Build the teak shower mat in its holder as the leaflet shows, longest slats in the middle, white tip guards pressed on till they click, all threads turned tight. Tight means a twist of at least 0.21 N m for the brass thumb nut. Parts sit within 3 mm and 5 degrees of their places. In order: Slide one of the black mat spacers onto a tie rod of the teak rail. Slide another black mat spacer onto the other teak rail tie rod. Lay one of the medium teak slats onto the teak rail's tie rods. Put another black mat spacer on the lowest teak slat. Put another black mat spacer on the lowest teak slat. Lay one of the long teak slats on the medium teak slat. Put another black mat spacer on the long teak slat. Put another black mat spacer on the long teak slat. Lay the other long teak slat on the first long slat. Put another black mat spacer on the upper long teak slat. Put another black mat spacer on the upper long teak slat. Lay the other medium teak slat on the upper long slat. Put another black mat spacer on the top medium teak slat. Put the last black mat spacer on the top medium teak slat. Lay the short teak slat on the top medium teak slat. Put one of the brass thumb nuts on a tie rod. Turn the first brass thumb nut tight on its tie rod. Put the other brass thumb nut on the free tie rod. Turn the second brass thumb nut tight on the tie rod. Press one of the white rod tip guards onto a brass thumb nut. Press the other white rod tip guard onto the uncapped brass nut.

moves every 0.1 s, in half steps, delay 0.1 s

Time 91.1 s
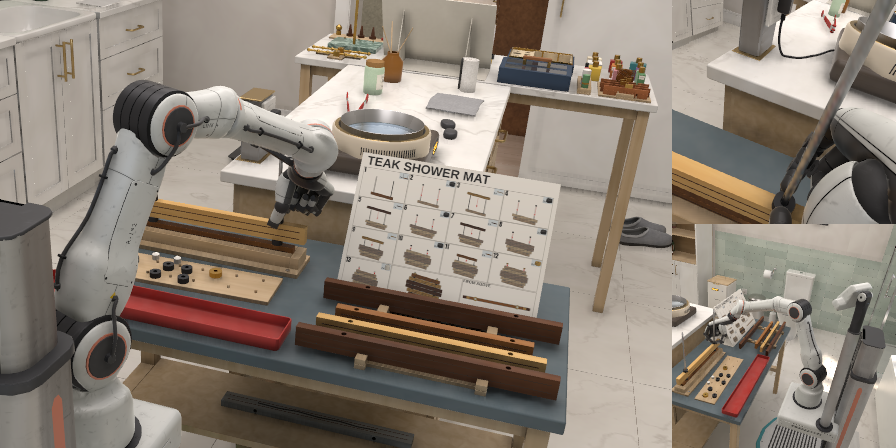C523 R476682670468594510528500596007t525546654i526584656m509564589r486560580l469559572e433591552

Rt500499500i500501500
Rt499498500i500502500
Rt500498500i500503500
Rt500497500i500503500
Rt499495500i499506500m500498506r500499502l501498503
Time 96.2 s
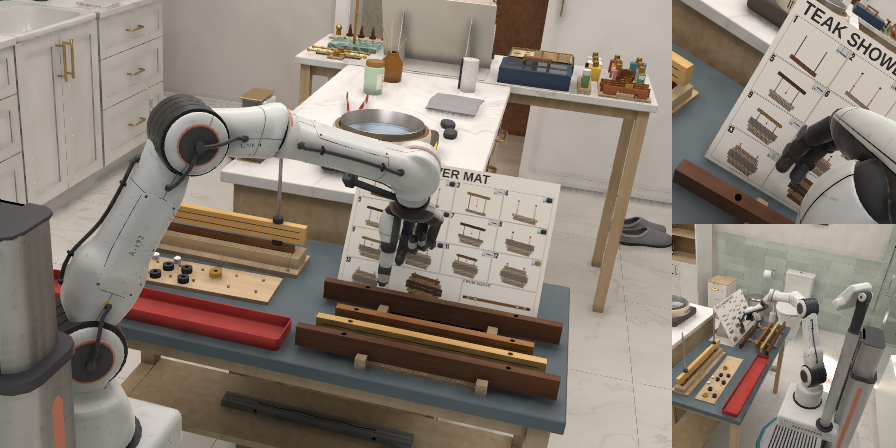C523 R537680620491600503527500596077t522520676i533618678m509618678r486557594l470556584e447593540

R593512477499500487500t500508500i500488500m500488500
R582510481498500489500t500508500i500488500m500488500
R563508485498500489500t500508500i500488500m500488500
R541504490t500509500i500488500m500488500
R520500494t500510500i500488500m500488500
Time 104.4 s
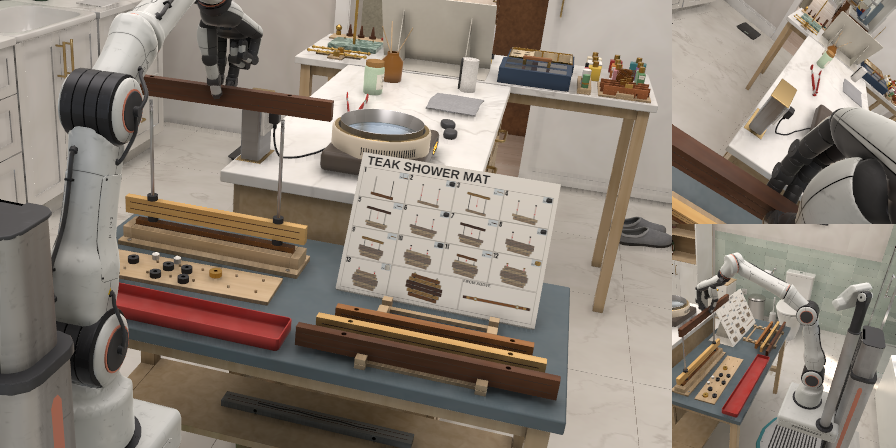C523 R442609671501600500527500596012t521550676i534583678m510584678r486560580l469559573e416586546

R491500541
R498498520
hold
hold
hold
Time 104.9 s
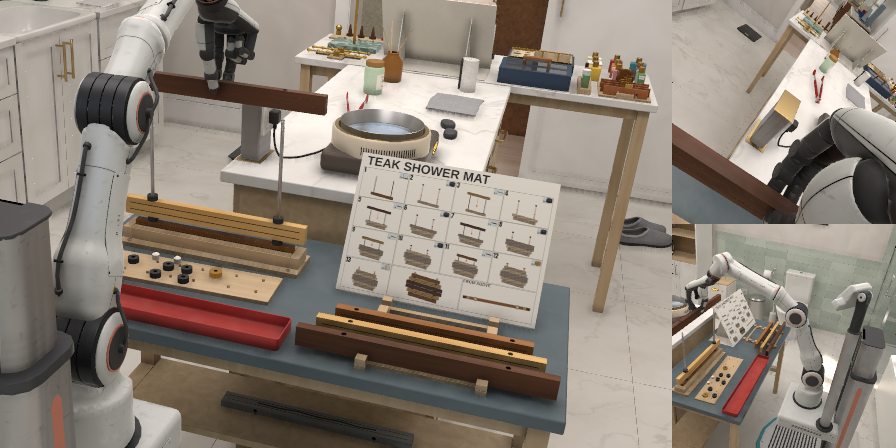C523 R440609681500600500527500596012t521550676i534583678m510584678r486561579l469559572e417590556

hold
hold
R503498497
R505498497
hold
hold
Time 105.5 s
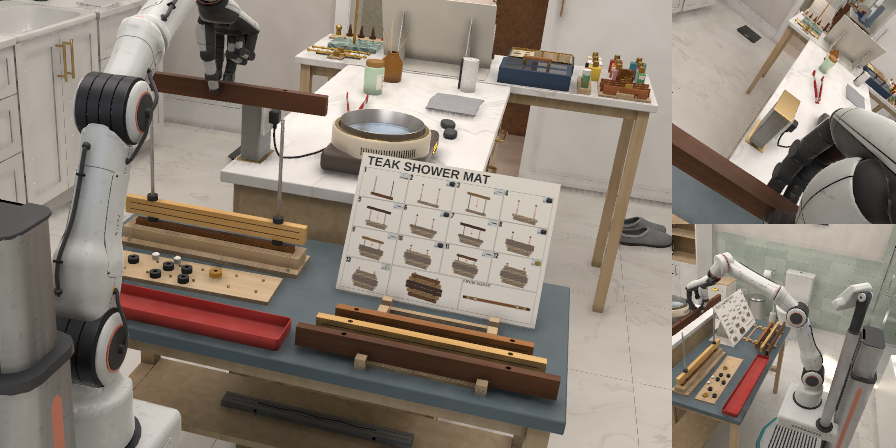C523 R440610680500600500527500596012t521550676i534583678m510584678r486561579l469559572e417590556

hold
R501498496
R499502494500498500500
R499506494
R499508494498498500500
R499506494
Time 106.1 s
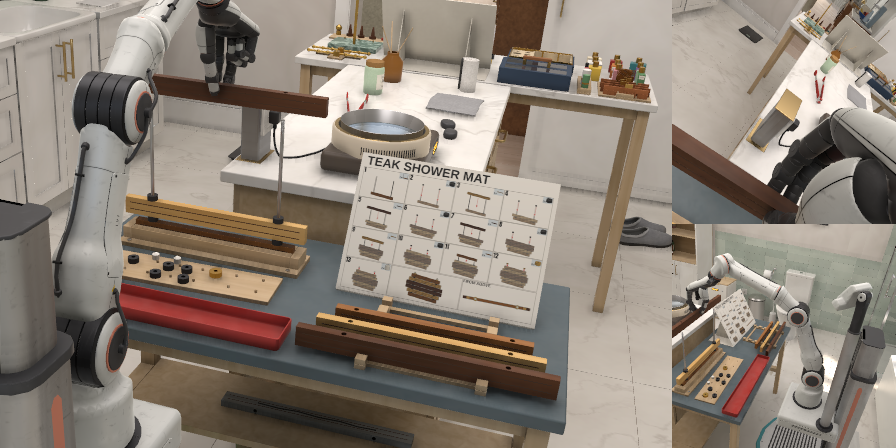C523 R440611680500600500526500597012t521550676i534583678m510584678r486561579l469559572e417589555

R500506492500500502500
R500506492500502502500
R499506494500504500500
R498506498
R498508498500502500500
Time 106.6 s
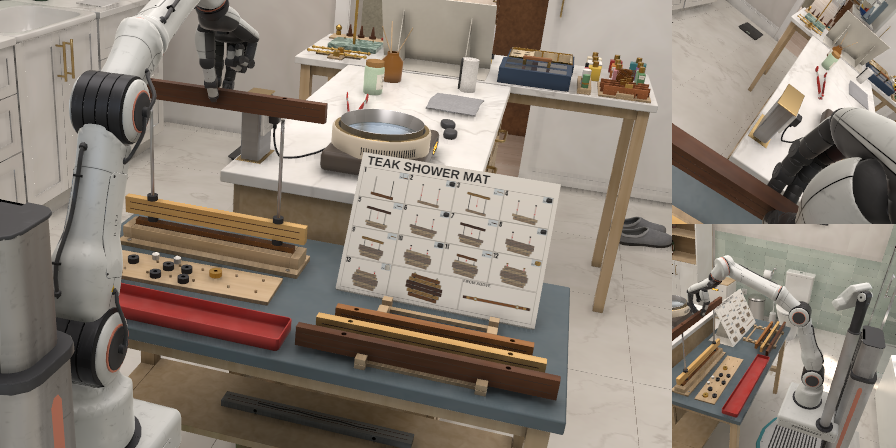C523 R440613679500600499527501596012t521550676i534583678m510584678r486561579l469559572e417588553

R500508498
R501506496
R501506496
R501506496
R500508498
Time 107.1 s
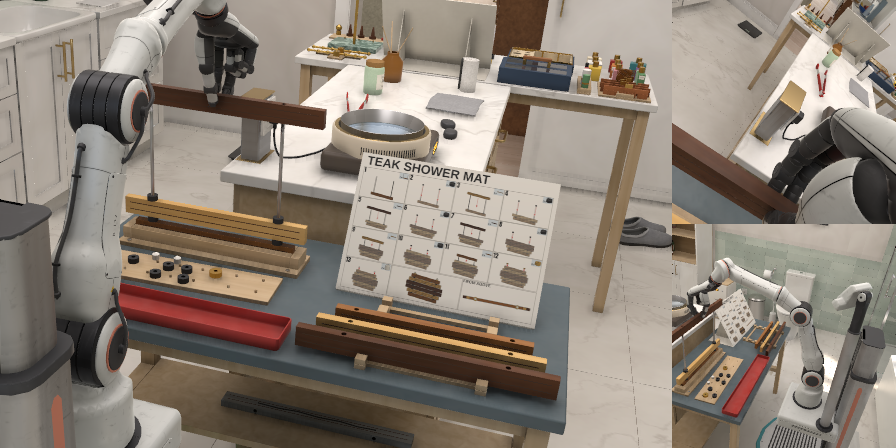C523 R440616679500600499528501596012t521550676i534583678m510584678r486561579l469559572e416588551

R500508498
R500508498
R501506496
R501508496
R500508498
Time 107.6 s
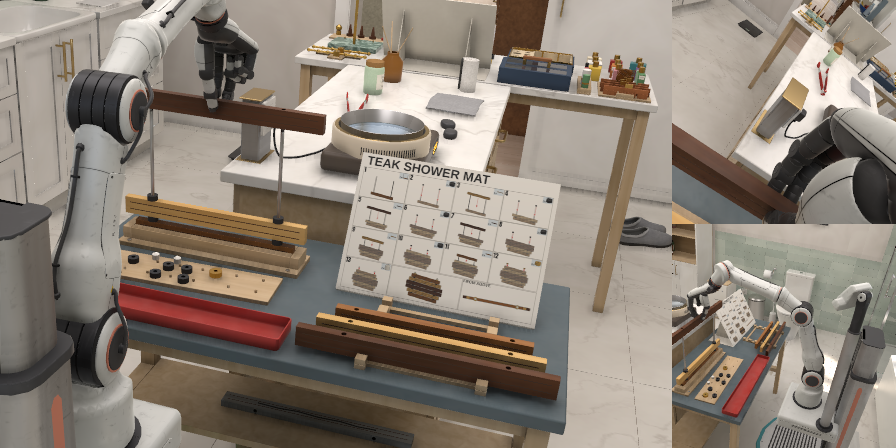C523 R440619679500600499528501596012t521550676i534583678m510584678r486561579l469559572e416588550

R500506498
R501506496
R501506496
hold
hold
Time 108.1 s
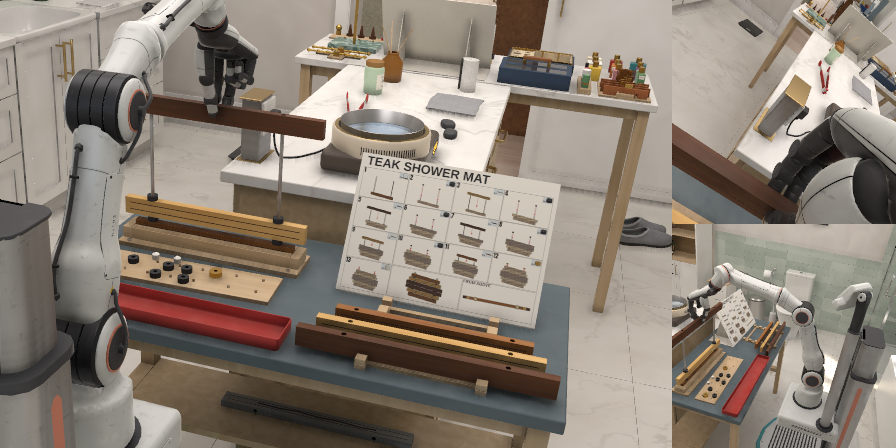C523 R440622679500600499528501596012t521550676i534583678m510584678r486561579l469559572e416587549

hold
R498510498
R498528498
R500550498
R501566496
R501578496
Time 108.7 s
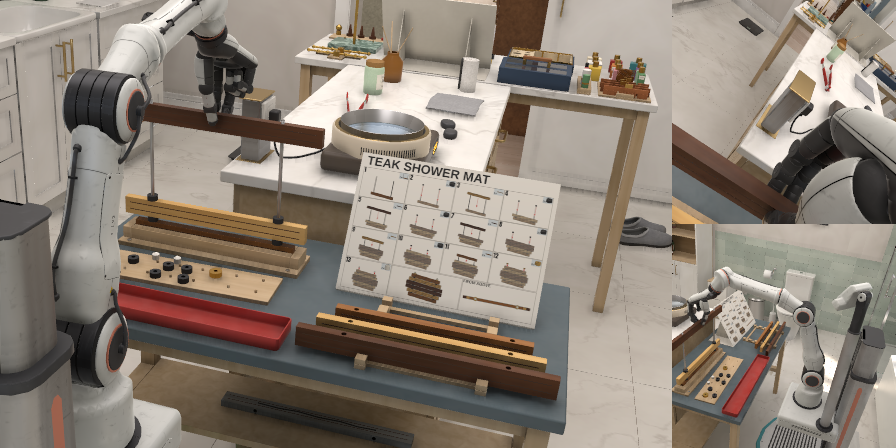C523 R440628679500600499528501596012t521550676i534583678m510584678r486561579l469559572e415587548

R501578496
R500578498
R500580498
R500582498
R500578498
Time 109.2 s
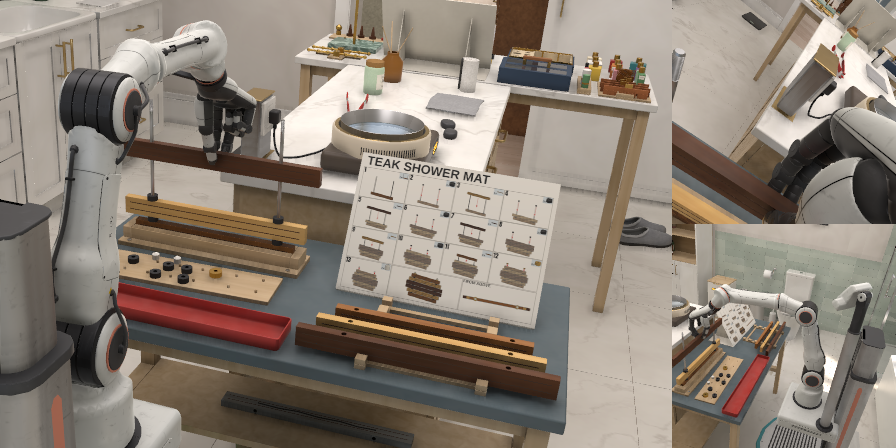C523 R440651679500600499528501596012t521550676i534583678m510584678r486561579l469559572e415586545

R500568498
R501554496
R501536496
R500522498
R500510498
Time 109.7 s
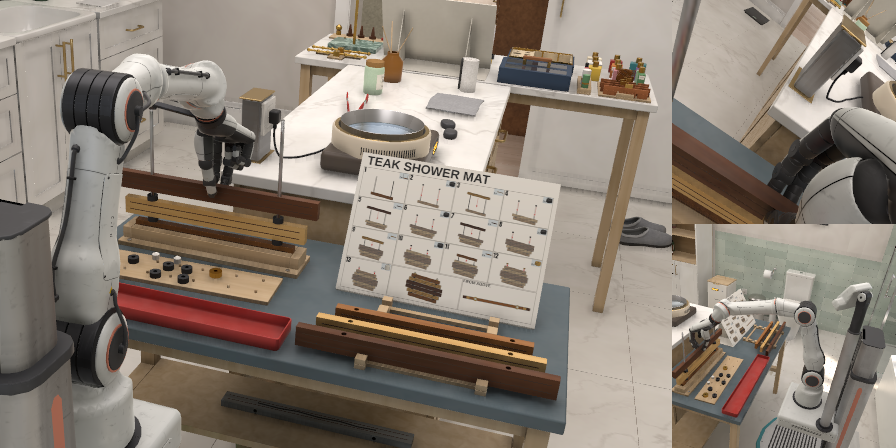C523 R440668679500600499528501596012t521550676i534583678m510584678r486561579l469559572e415586547

hold
hold
Rt504526490i498486495m498488494
Rt501509497i499495498m499496498
Rt500499500i500501500m501500500
Rt500499500m501501500
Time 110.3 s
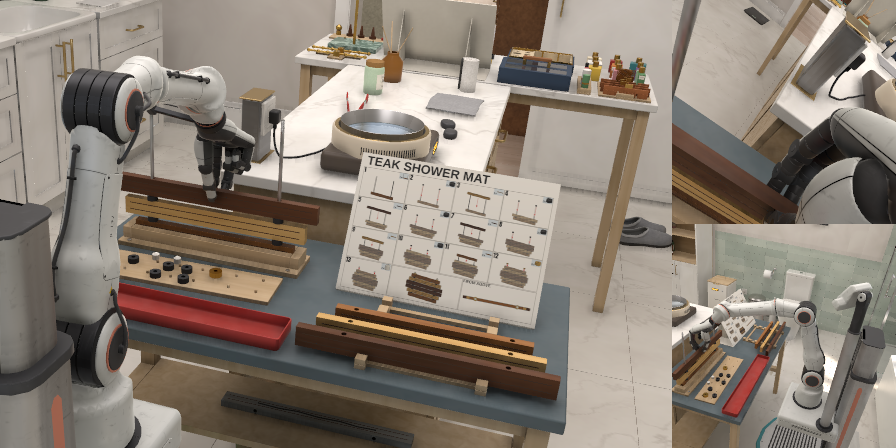C523 R440670679500600499528501596013t521549676i534584678m509584678r486561579l469559572e415586547

Rt500499500i500502500m500502500
Rt500499500i500502500m500502500
Rt500495500i500506500m500506500r500499502l500499502
Rt500492500i500507500m500507500r500496505l500500504
Rr500497508l500498504
Rm499502500r500499505l501497508
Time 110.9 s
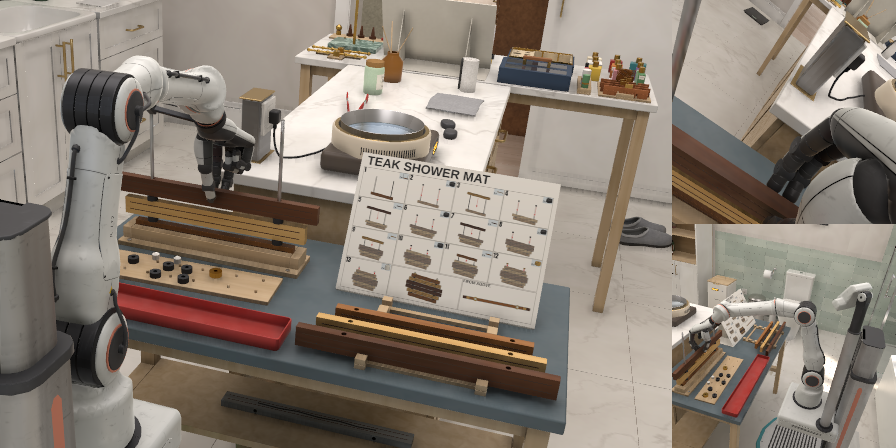C523 R440670679500600499528501596026t521543676i534590678m510591678r486559582l469559574e415586547

Rt500499500r500500503l501498506
Rr500500503l500501504
R500496498l501500503
R500488498r500500503
R500476498r500500503
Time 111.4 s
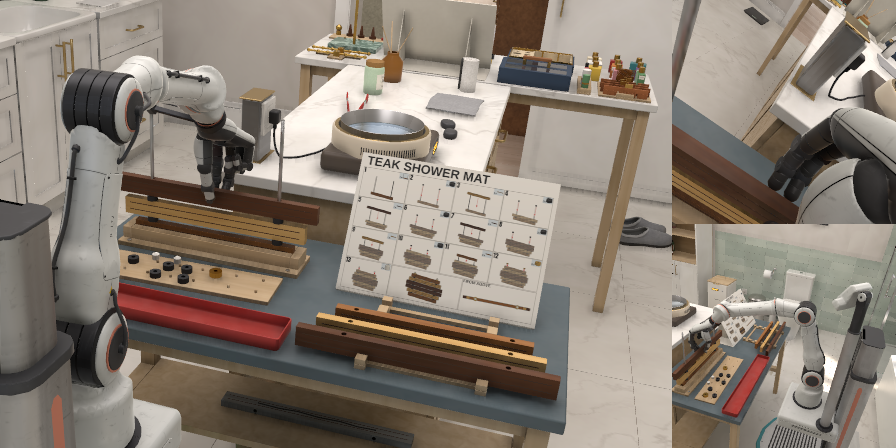C523 R440670679500600499528501596032t521539676i534593678m509593678r486557589l469557582e415586547

R499462494r500500503
R498456489r500500503
R497460487l500500501
R497472487
R498484491
